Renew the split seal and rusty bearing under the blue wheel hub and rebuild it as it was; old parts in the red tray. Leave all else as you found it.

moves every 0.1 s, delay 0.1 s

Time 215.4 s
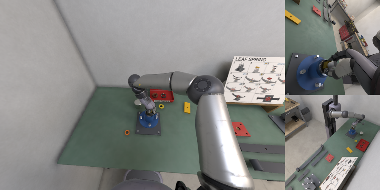C549 R511620325500600500557500418024t513521604i520558605m505558605r492536547e546551298 E504549

R498500499500572500500
R498500499500572500500e544510494
R498500499500572500500e555515490
R498500499500572500500e562515483
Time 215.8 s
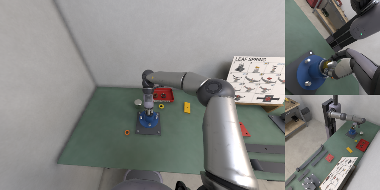C549 R511620325500600500478500402024t514521604i520558605m505558605r492536547e559554297 E504549

R498500499500572500500
R497500500501572500500e555498471
R497500500501572500500
R498500500501572500500
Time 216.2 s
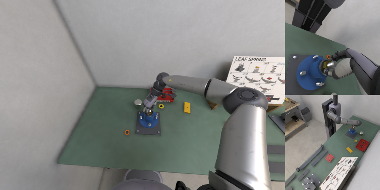C549 R510620325501600500413501450024t514521604i520558605m505558605r492536547e577554289 E504549

R498500500501572501500
R497500500500569501500
R497500500500558501500
R498500500500543501500t501521493i499489497m500491497
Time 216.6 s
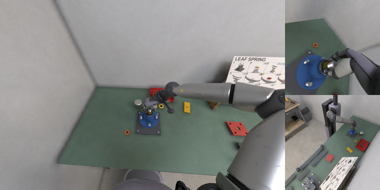C549 R510620326501600500402501519024t513521604i519558605m505558605r492536547e582546281 E504549

R499500500500525501500t501508498i500497499m500497499
R499500500500509500500t501500500i500501500m500501500
R499500500500493500500t502499500i500503500m500502500
R499500500500479499500t502498500i500504500m500504500e518527507
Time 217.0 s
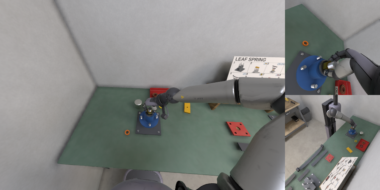C549 R511620325500600500411500546027t512519604i520558605m505559605r492536547e577533277 E504549

R499500500500461500500t501497500i500505500m500504500
R499499501500445500500t500492500i500507500m500507500r500499504
R500499501500435500500i500505500m500505500r500498505
R500499501500430501500t499495500r500498506
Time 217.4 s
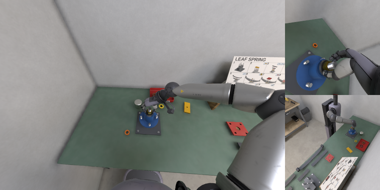C549 R510621325501600500400501502038t513514604i520565605m505564605r492535549e583546281 E504549

R499499499500428501500t499499500r500499505
R498499498500427501500
R498499498500427501500t500501500
R499499498499428500500t500501500
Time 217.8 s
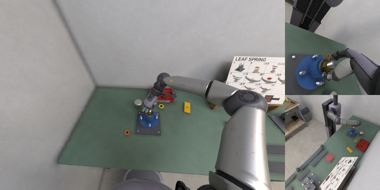C549 R510620325500600501439501421043t513511604i520566605m505566605r492533555e571558294 E504549

R499499499499428499500r500500501
R499499499500428499500
R499499499500428499500e458494509
R499499499500428500500e462482503
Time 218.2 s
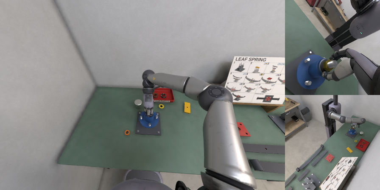C549 R510621325500600501518501402042t513512604i520566605m505566605r492533556e555559299 E504549

R499499499500428499500e463467496
R500499498500428499500e470462492
R500499498500428499500
R500499499499428499500
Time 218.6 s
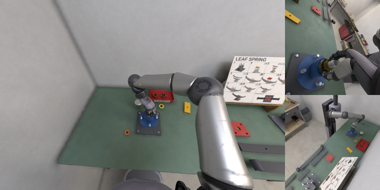C549 R510620325500600501579501438042t513512604i520566605m505566605r492533556e546551298 E504549

R500499499499428500500
R500499500499429500500
R500499499500429500500
R499499499500428500500
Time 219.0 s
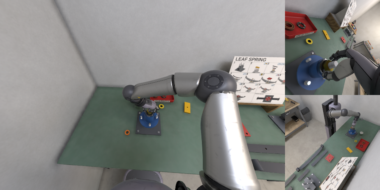C549 R511620326500600500596500527042t513512604i520566605m505566605r492533556e549542294 E504549

R499499499500428500500
R499499499500428500500
R500499499500429500500
R499499498500432500500t500504500i500496500m500496500
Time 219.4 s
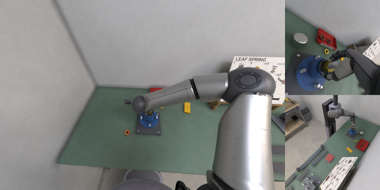C549 R510620326500600500545500589042t513512604i520566605m505566605r492533556e563538288 E504549

R499499498501443500500t500512500i500488500m500488500
R499499498501457500500t500507500i500497500m500497500r500500499
R499499499501474500500t500502500i500498500m500498500r500501500
Rt500502499i500498499m500498499
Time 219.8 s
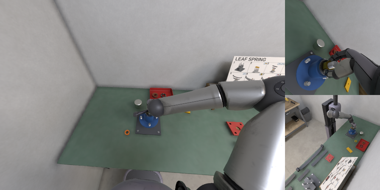C549 R510620325500600500491500600030t513519605i520561605m505561605r492534555e575538282 E504549

Rt501513497i499491498m500492498r500500499
Rt502523493i499486497m499487496r500500497
Rt503527491i498485496m499486495
hold
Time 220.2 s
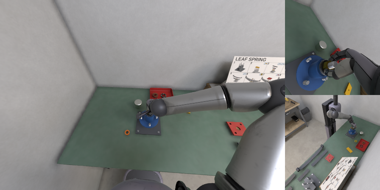C549 R510620325500600500487499599024t513521604i520558605m505558605r492534553e576539281 E504549

Rt503526490i498485496r500500498
Rr500500498
R499500500500505499500r500500498
R499500500500514499500
R499500500499530500500r500500498
R499500500500548500500
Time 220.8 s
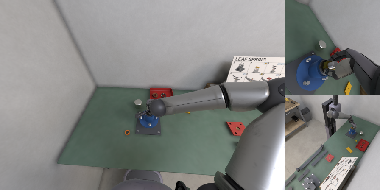C549 R510620325500600500496500600024t513521604i520558605m505558605r492534550e573538283 E504549

R499500500500561500500e453500523
R499500500500568499500t502526491r500501498
R499500499500571499500
R499500499500572500500
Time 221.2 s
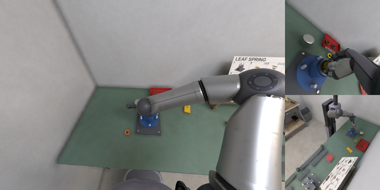C549 R511620326500600500560500580024t512521604i520558605m505558605r492535548e557538291 E504549

R499500498500572500500
R499500498500572500500r499501499
R499500498500572499500
R498500498500572499500
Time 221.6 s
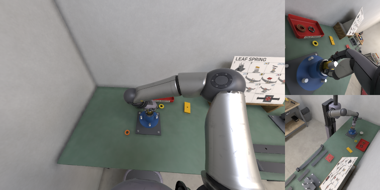C549 R511620326500600500598500519024t512521604i520558605m505558605r492535547e548542294 E504549

R498500498500572500500
R498500498500572500500
R498500498500572500500
R498500499500572500500
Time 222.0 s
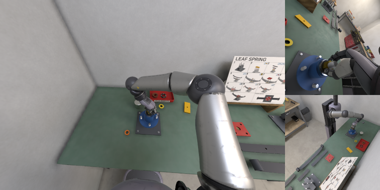C549 R510620325500600500573500432024t512521604i520558605m505558605r491536547e545550298 E504549

R498500499500572500500
R498500499501572500500e537507496
R498500499501572500500e549510492
R497500499501573500500e559514487
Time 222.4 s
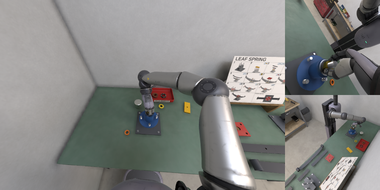C549 R511620325501600500500500400024t513521604i520558605m505558605r491536547e556553297 E504549

R498500500500573501500e563513480
R498500500500573501500
R498500500501573501500
R498500500501573500500
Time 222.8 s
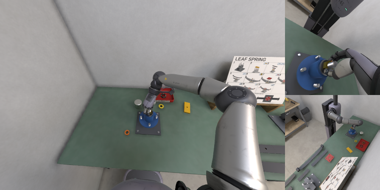C549 R510621325501600500433500426024t513521604i520558605m505557605r491536547e571556293 E504549

R498500500500572500500
R498500500500571501500
R497500500500564501500
R498500500501552501500
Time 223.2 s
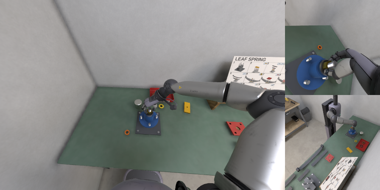C549 R510621325501600500400501510024t512521604i520558605m505557605r491536547e582543280 E504549

R498499501500534501500t501514496i499493498m500494498
R499499501t501500500i500501500m501500500
R499500501500501500500t501499500i500502500m500501500
R499500500500487500500t501498500i500504500m500503500
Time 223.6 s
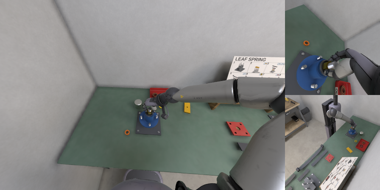C549 R510621325500600500411500545026t511519604i519558605m505558605r491536547e577533277 E504549

R499500500500471500500t501498500i500504500m499504500
R500500501500453500500t501492500i500508500m500508500r500499502
R500499501500440500500i500506500m500506500r500498505
R500499501500432501500r501498506
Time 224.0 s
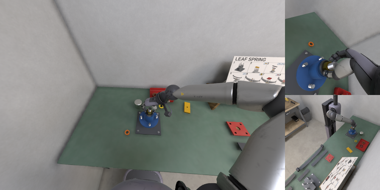C549 R510621325501600500401501512038t512514605i520564605m505564605r491535548e583548282 E504549

R499499500500430501500t500499500r501499505
R498499499500428501500t500501500r500500504
R499499498499428501500r500500503
R499499498499428500500
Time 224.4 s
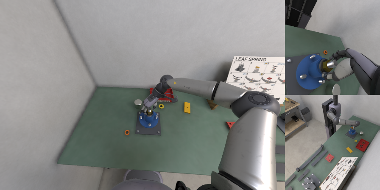C549 R510621326500600501423501436043t512511604i519567605m505566605r492534554e573558292 E504549

R499499498499428500500
R499499499500428500500
R499499499500429500500
R499499499500429499500e461491507
